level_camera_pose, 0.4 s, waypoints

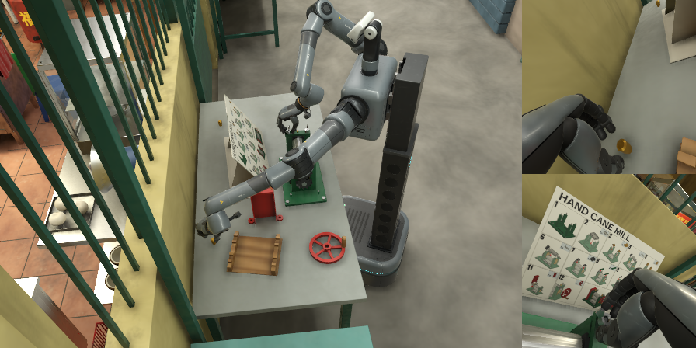R -2 1332 1500, -2 100 0, -96 -2 28, 21, tips 16 27 124, 25 65 125, 6 63 124, -13 41 59. L -331 1488 1071, -1 100 0, 72 1 -69, 34, tips 17 -21 123, 26 -72 125, 6 -72 125, -13 -40 66. Base. Camera 1547, -7 73 68, 100 9 0
R500833625498600500404498528021t500500500i500500500m500500500r500500500 L417872518499600500572501431034t500500500i500500500m500500500r500500500 B500500500

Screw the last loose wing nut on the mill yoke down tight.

R500833625499600500404499528020t500502500i500500499m500501500r500499507 L417872518500600501572501431034m500499500
